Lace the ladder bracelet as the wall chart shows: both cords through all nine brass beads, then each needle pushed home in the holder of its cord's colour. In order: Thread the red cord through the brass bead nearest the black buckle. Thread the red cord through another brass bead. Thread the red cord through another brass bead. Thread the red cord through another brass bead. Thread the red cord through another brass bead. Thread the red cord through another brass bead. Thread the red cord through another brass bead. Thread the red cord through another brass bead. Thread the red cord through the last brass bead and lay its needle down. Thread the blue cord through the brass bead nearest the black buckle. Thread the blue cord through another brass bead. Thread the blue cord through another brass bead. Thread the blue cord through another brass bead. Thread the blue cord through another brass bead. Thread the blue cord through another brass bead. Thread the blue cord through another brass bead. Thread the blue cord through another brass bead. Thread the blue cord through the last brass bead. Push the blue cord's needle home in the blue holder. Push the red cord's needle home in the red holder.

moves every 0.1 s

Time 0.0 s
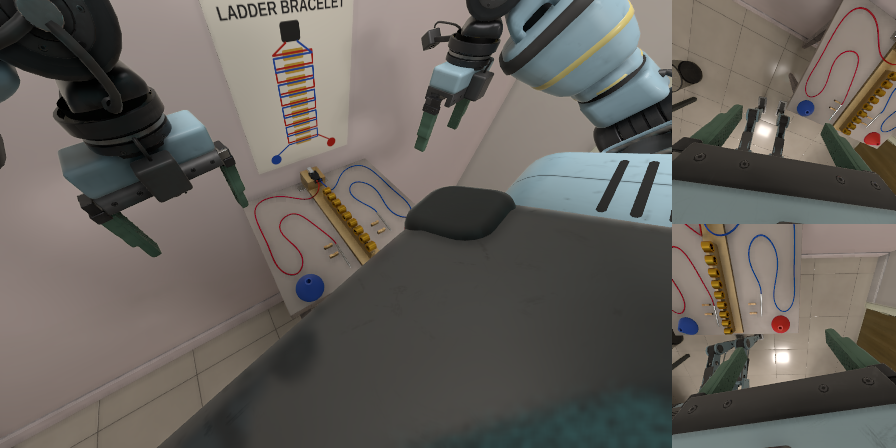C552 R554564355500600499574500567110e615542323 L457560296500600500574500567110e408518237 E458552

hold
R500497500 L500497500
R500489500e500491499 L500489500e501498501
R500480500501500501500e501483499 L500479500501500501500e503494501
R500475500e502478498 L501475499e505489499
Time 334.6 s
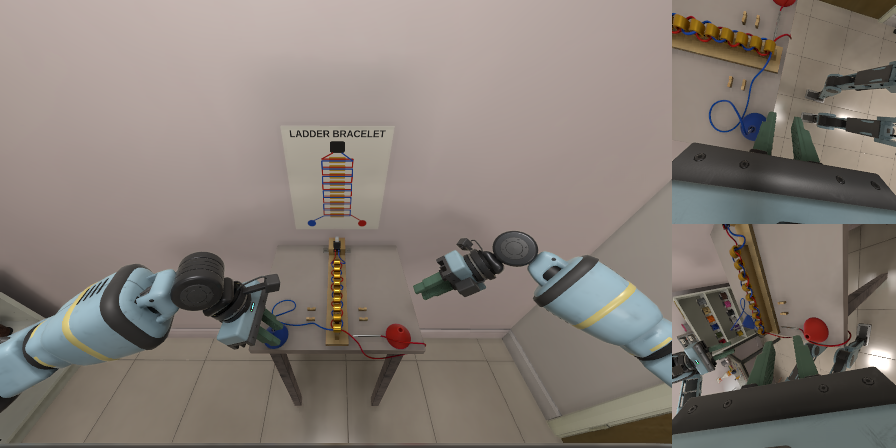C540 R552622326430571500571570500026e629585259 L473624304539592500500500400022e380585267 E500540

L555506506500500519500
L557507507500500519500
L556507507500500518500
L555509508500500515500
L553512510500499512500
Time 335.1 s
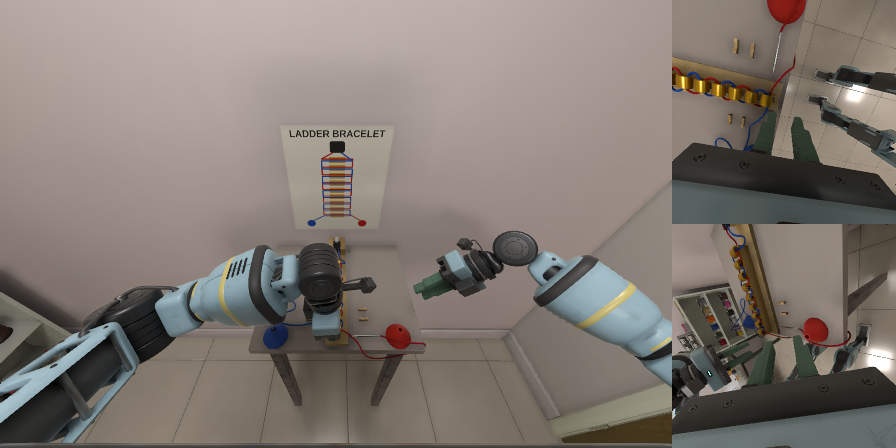C540 R552621326430571500571570500026e629585259 L504629308508600500500500400022e421589292 E500540

L551517513500498508500
L547520515500498505500e555495506
L540521516500498502500
L534519514500498499500
L524514510500498498500
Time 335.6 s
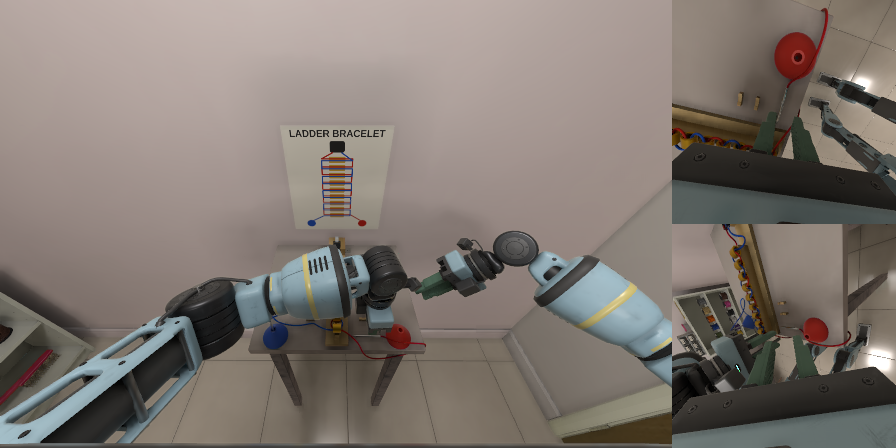C540 R552621326430571500571570500026e629585259 L526638315500600499504499400022e450587295 E500540

L515509507
L507505503
L502502501
hold
L500500500
L500501500500500500500
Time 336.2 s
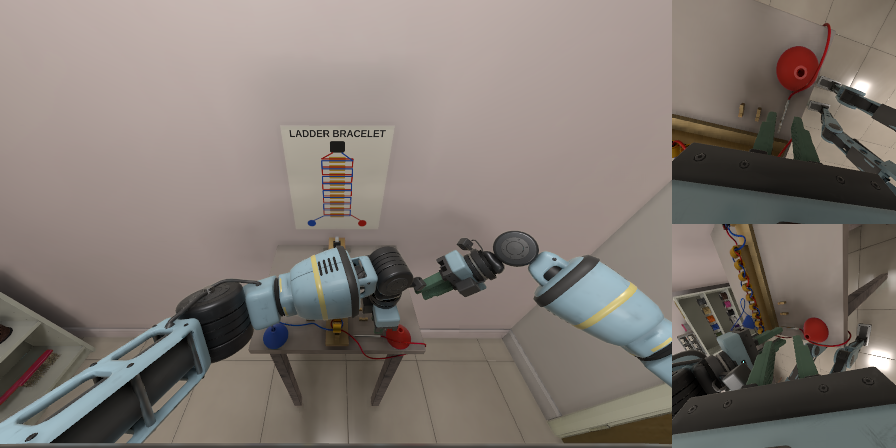C540 R552621326430571500571570500026e629585259 L529640317501600500505499400022e454587294 E500540

L498503499
L496507499500501500500
L492512498500503500500
L489517498500504500500
L489518498500503500500
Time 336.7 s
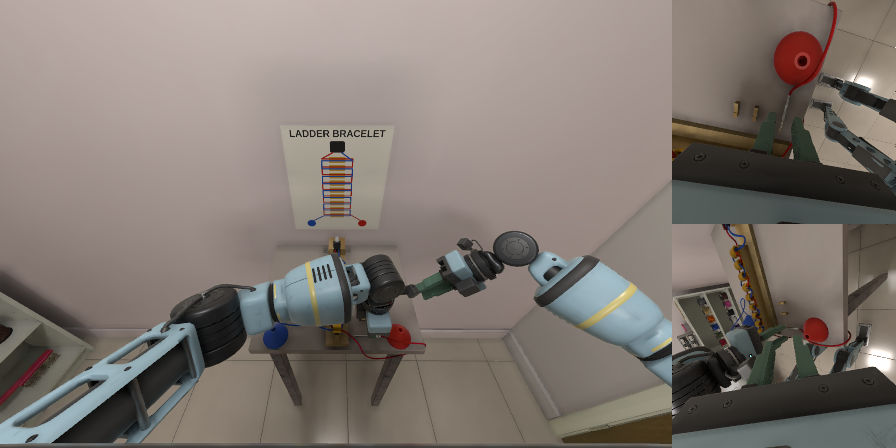C540 R552621326430571500571570500026e629585259 L525646316501600500501500400022e451589293 E500540

L491517498500503500500
L495515499
L498512500
L500510500
L500509500
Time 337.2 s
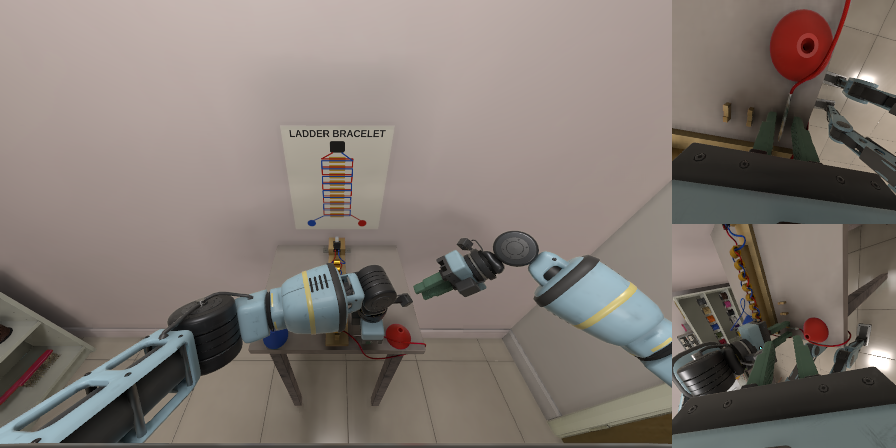C540 R552621326430571500571570500026e629585259 L523653316501600499499499400022e449593291 E500540

L500507500
L500504500
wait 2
L500504500500500500500
hold
L500504500500500500478
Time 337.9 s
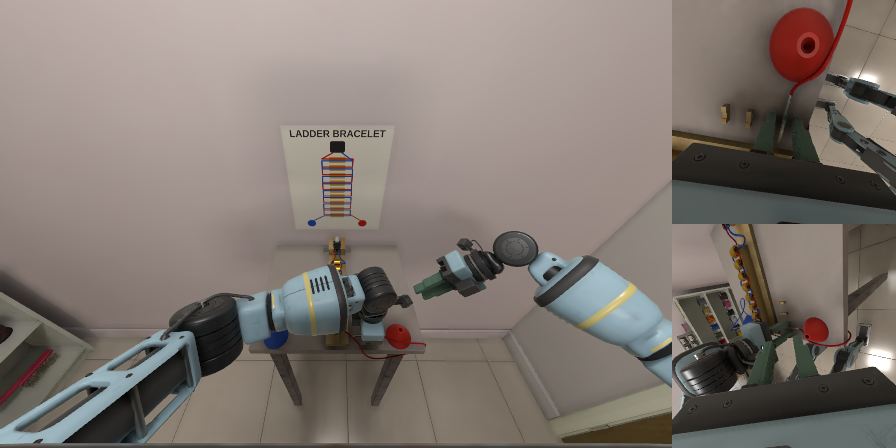C540 R552621326430571500571570500026e629585259 L523654316501600500499500400022e449593291 E500540

hold
hold
hold
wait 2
R500500500500500500497 L500501500
L500498500
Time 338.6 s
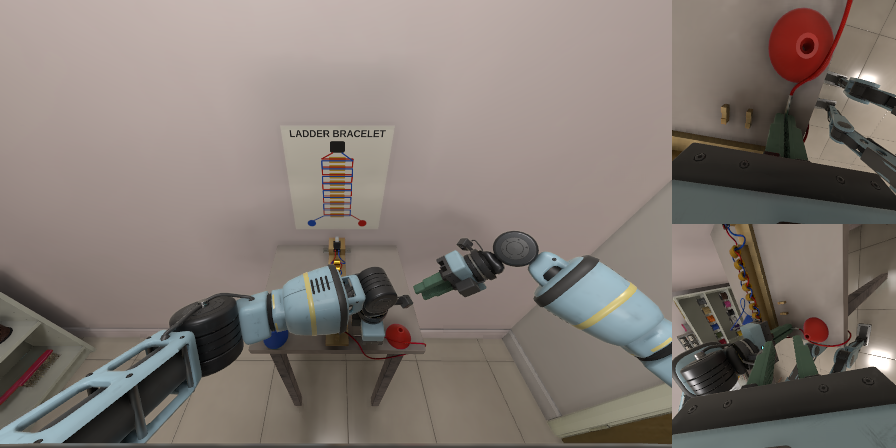C540 R552621326430571500571570500023e629585259 L523654316501600500498500400003e449593291 E500540

L500491500
L500484500499498499500
L501480500498495495500
R499500500 L502479500496491491500
R498500500 L504481500494486486500
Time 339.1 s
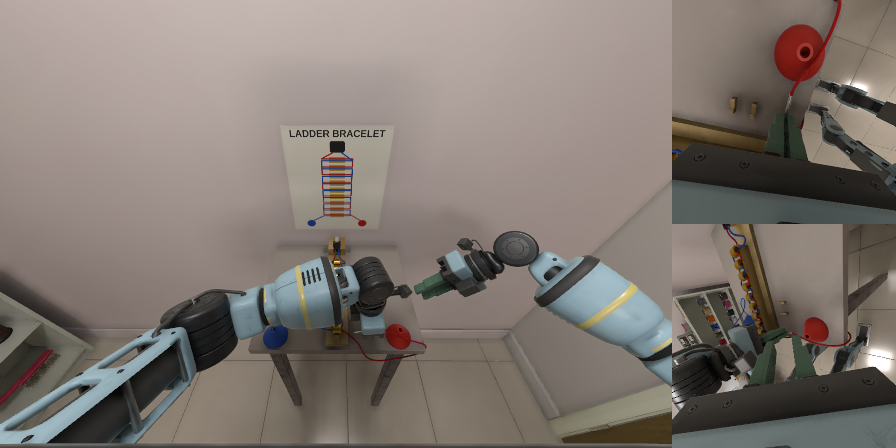C540 R552621326430571500571570500023e629585259 L523646316508600497506497400003e445592292 E500540

R496500499 L505483500492482482500
R490501497 L505483501491479479500e472514491
R482500495 L505482501491477477500
R473501494 L505483502491477477500
R468502493 L505483502490477477500
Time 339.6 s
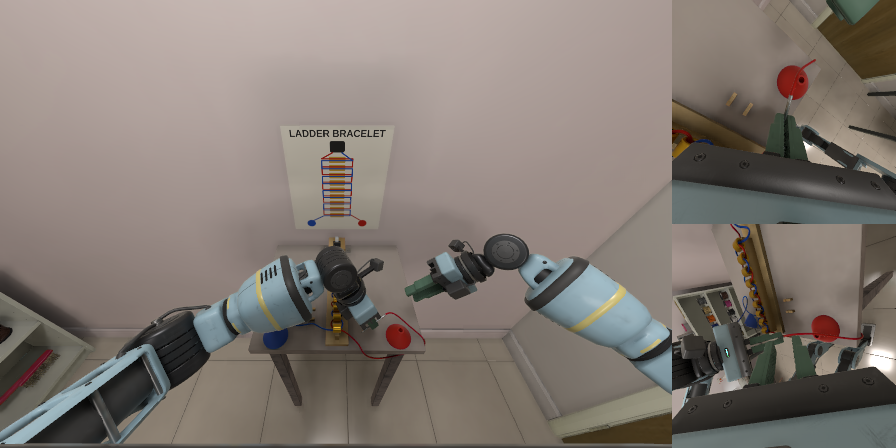C540 R544621324430571500571570500023e627587261 L526636316547588493538472412003e432600286 E500540

R469506493499500501500 L505484503491480480500
R473509495 L504487503493484483500
R479511497 L503491502496488488500
R485510499 L502494501497493493500
R492508500 L501497501499497497500
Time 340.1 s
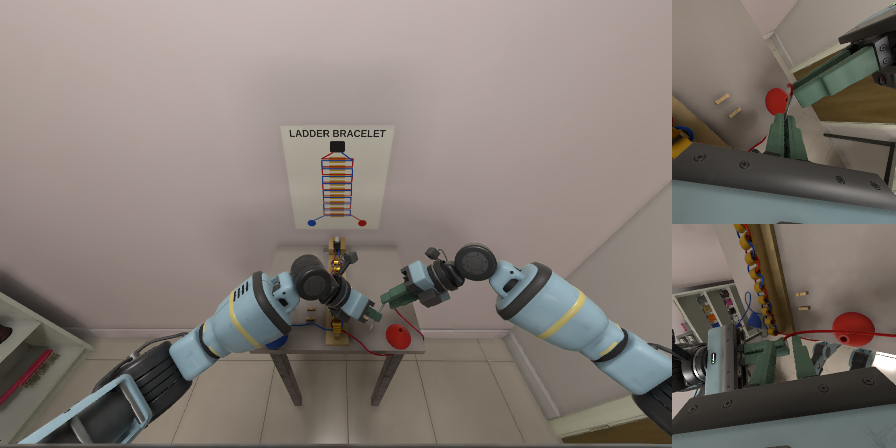C540 R531625322429571500571571499023e621592264 L528629318571571500549450429003e425608277 E500540

R495506500
R498503500
hold
hold
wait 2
R500500500500500500477
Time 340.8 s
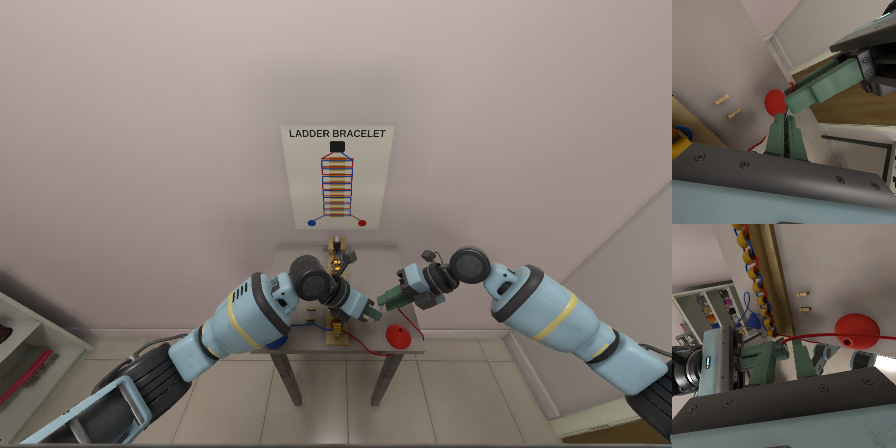C540 R530627322429571500571571499023e620593264 L528629318571570500550450429003e425608277 E500540

hold
hold
hold
hold
hold
L499500500500500500523
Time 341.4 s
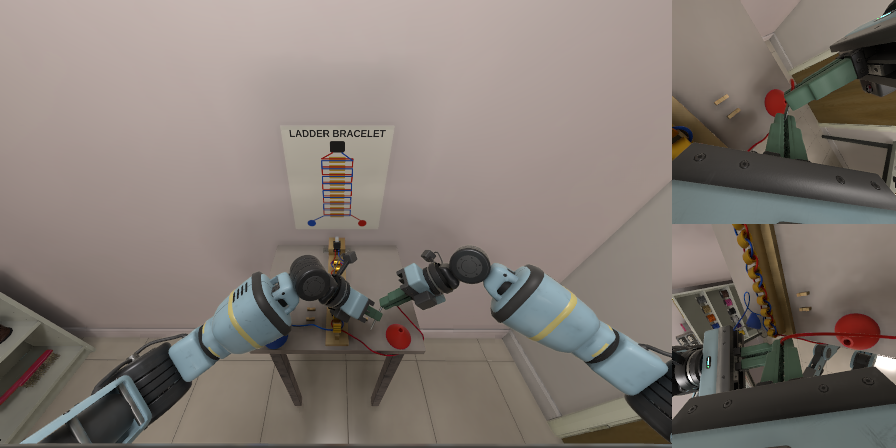C540 R530627322429571500571571499003e620593264 L528629318571570500550450429003e425608277 E500540

hold
hold
hold
hold
L498498499
R500500500502499500500 L495495500
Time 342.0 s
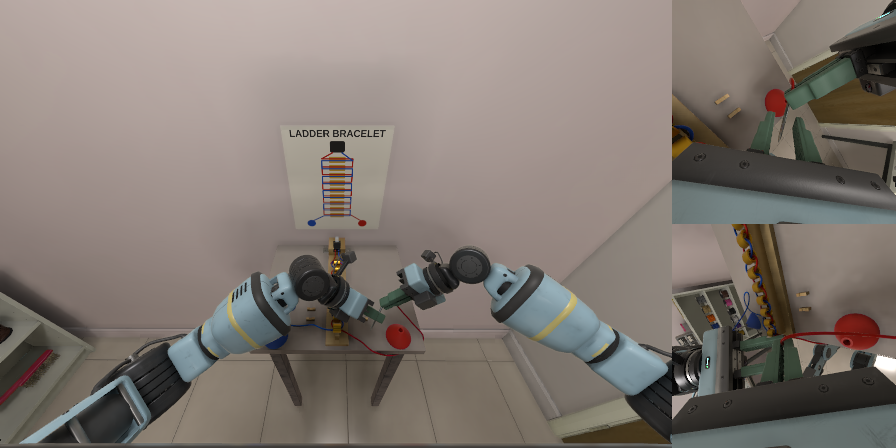C540 R530627322429571500571571499003e620593264 L527629318571570500550450429026e425608277 E500540

R501499499505496500500 L489491501499499500500
R503498498508492500500 L483488501497497500500
R505497498513487500500 L476485502495495500500
R506497497518482500500 L470484504492493500500
R507497496521479500500 L466484505490491500500
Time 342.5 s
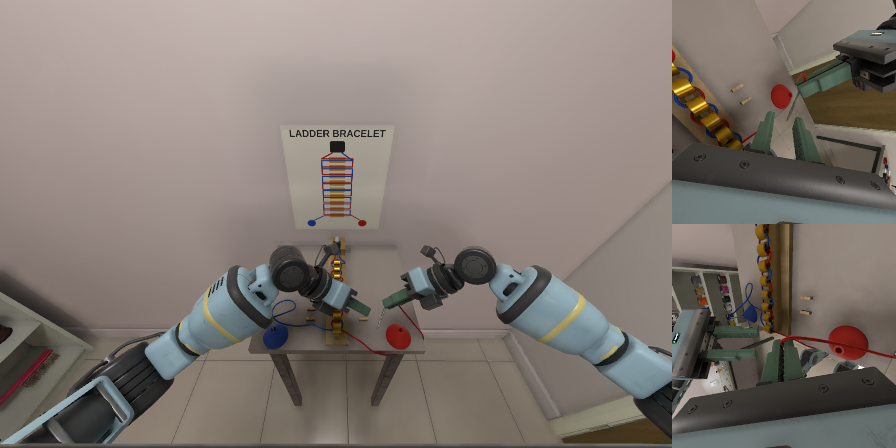C540 R532626321429571500568568527003e621592263 L517622319571570500555445437026e417606276 E500540

R508497495523477500500 L464485506488489500500
R509497495524476500500 L465486506488488500500
R509498495524476500500 L468488506489489500500
R509500495524477500500 L474491505491492500500
R510502494524476500500 L481493504493494500500
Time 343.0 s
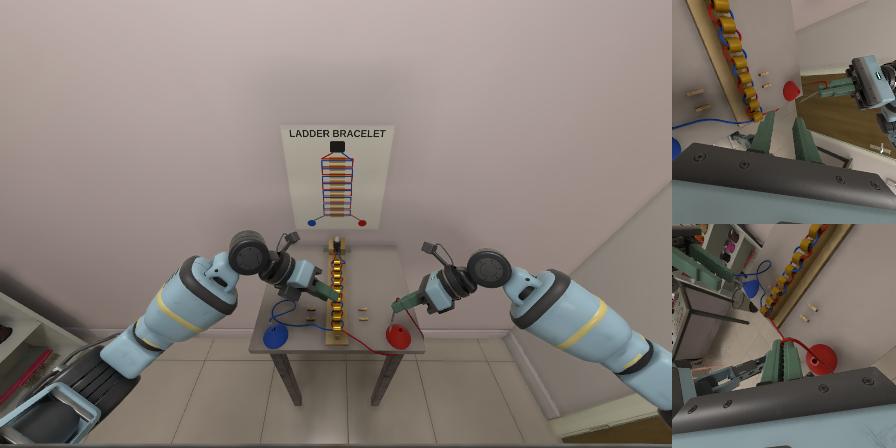C540 R537625318429570501544544578003e625591259 L499615322571570500565435461026e405603274 E500540

R510502494523476500500 L490496502496496500500
R510503495523477500500e507495493 L496498501
R508503495521480500500
R507502496517483500500
R505502497512488500500
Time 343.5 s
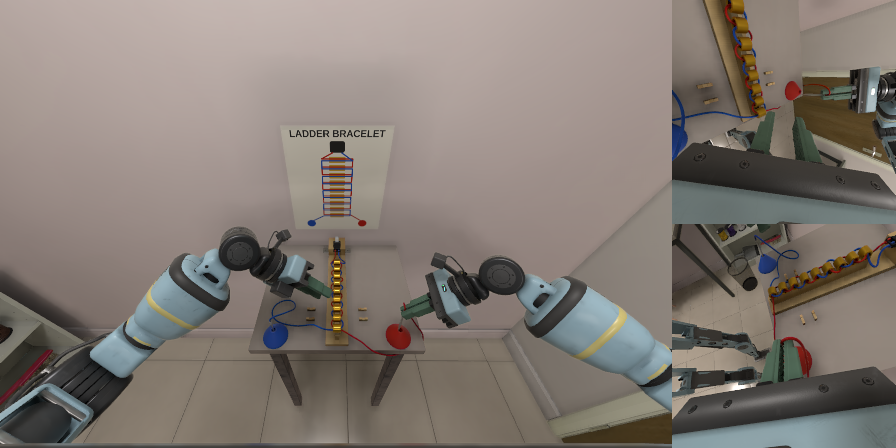C540 R541626316428570500508508599003e629589255 L496614323571570500566433465026e404603274 E500540

R503501499507492500500
R501501499504496500500 L500500500
hold
hold
hold
R500501500
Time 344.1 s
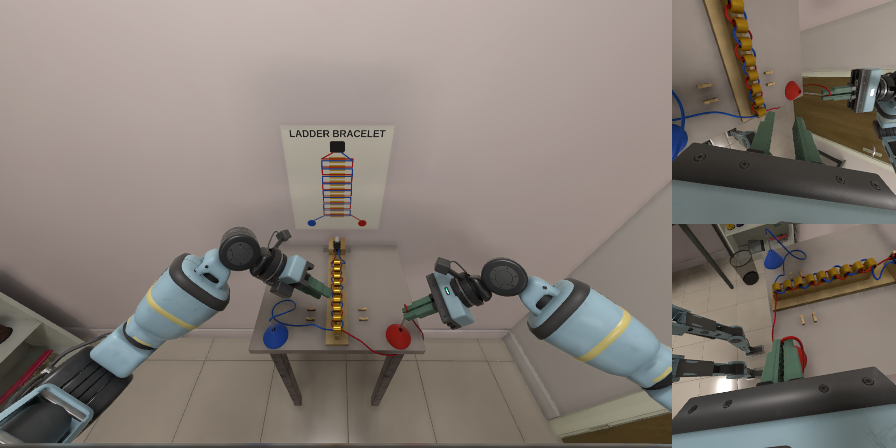C540 R542627315428570500501500600003e629589254 L496614323571570500566433465026e404603274 E500540

R501504500
R501508500
R500512500
R500515500
R500517500
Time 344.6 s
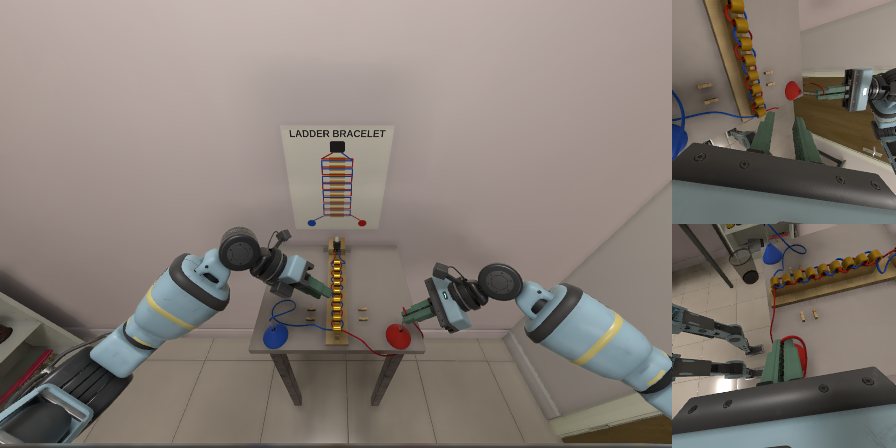C540 R542632315428570500501500600003e628591253 L496614323571570500566433465026e404603274 E500540

R500516500
R500514500
R500511500
R500509500
R500510500
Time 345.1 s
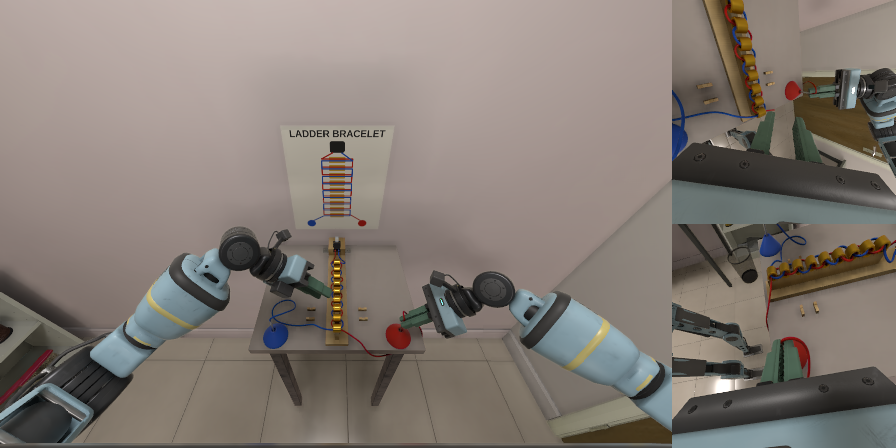C540 R543637315428569500501500600003e627593253 L496614323571570500566433465026e404603274 E500540

R499512500
hold
R500512500
hold
hold
R500508500
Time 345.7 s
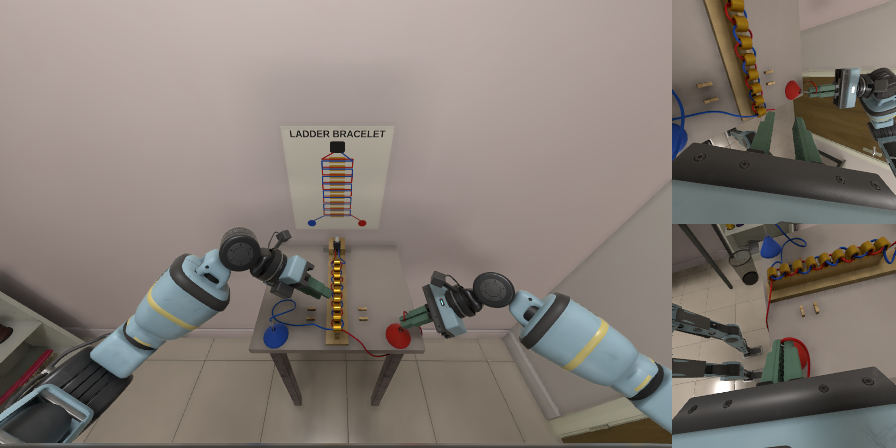C540 R543638316427568500501500600003e627593253 L496614323571570500566433465026e404603274 E500540

R500505500
R500502500
R500501500
R500500500
R500499500
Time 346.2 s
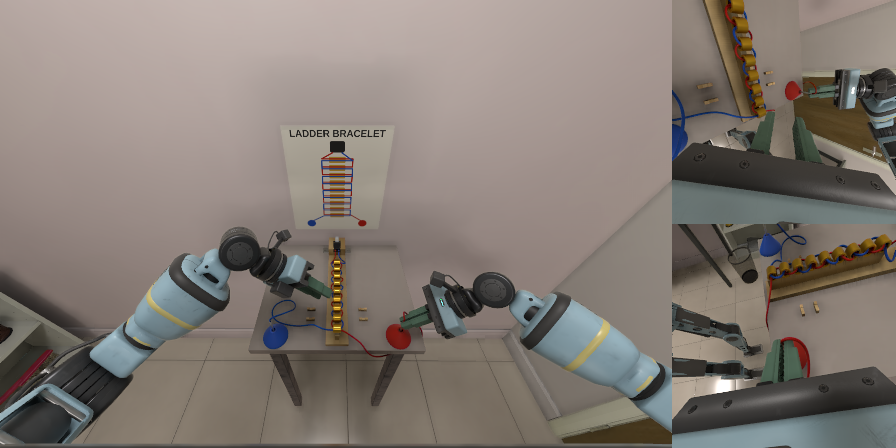C540 R542637315428569500501500600003e627593252 L496614323571570500566433465026e404603274 E500540

hold
hold
R500501500
R500502500
hold
hold
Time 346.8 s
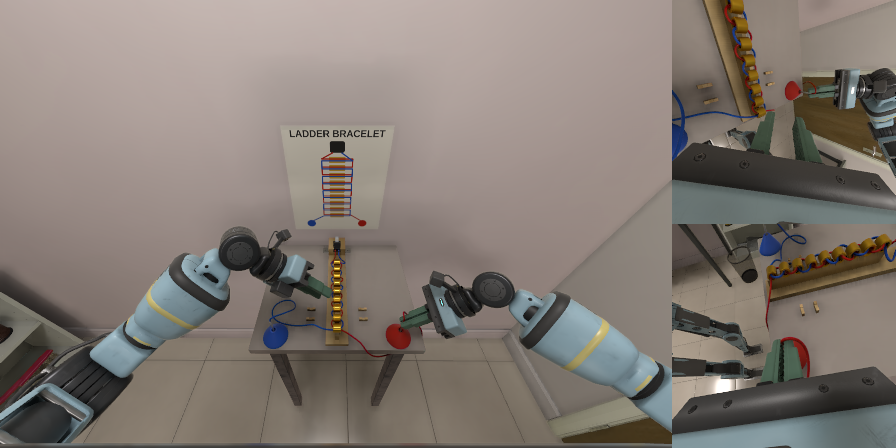C540 R543638315428570500501500600003e627593253 L496614323571570500566433465026e404603274 E500540

R500502500500500499522
hold
hold
hold
hold
hold
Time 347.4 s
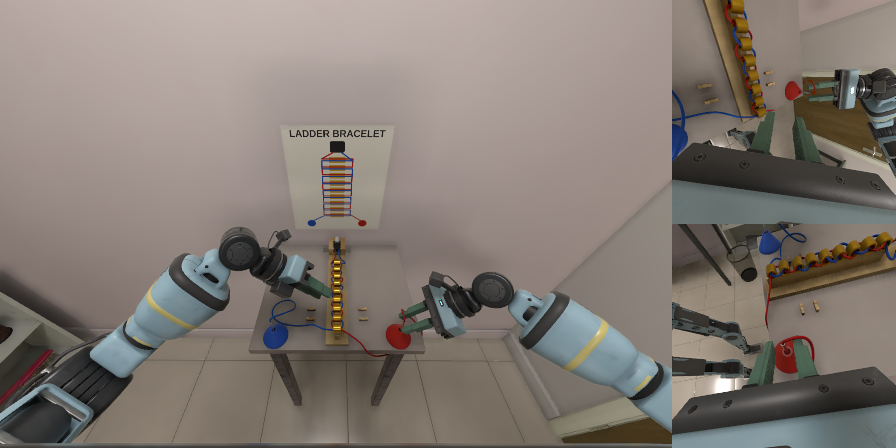C540 R542638315429570500501500600025e627593253 L496614323571570500566433465026e404603274 E500540

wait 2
R502498500
R505495500
R511489500
R516484500
R521478500
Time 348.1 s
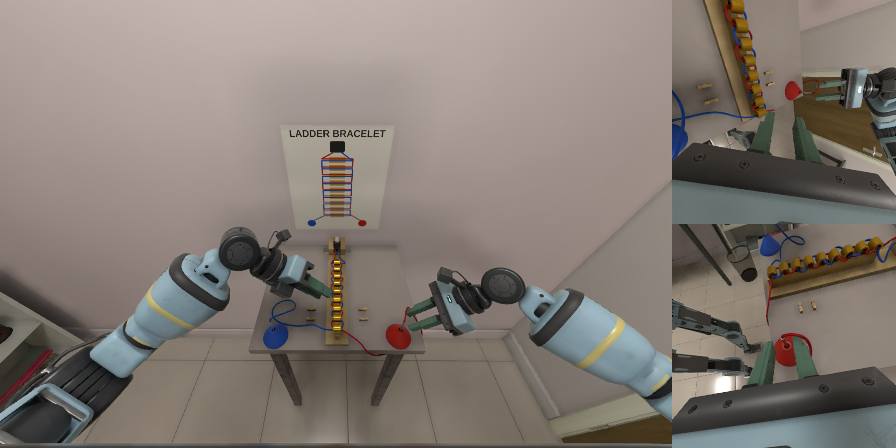C540 R547633315429570500501500600025e630590251 L496614323571570500566433465026e404603274 E500540

R523473500499500500500
R522473500
R519476500
R514482500
R509489500
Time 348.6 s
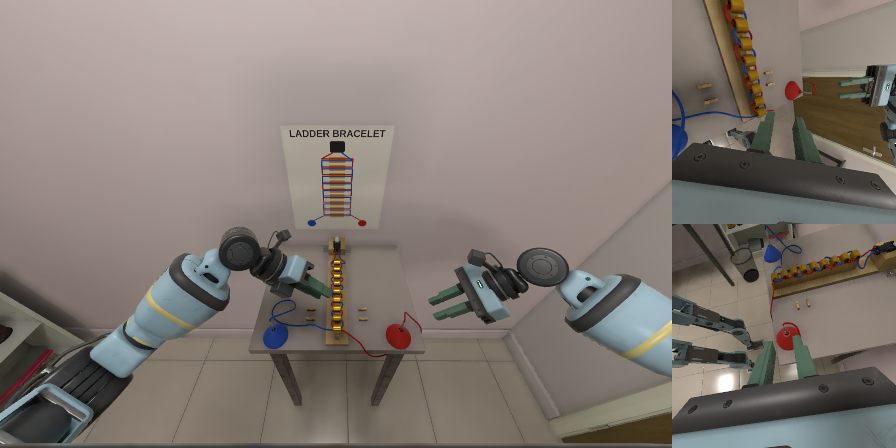C540 R558620315429570500501501600025e636582249 L496614323571570500566433465026e404603274 E500540

R504495499
hold
hold
hold
hold
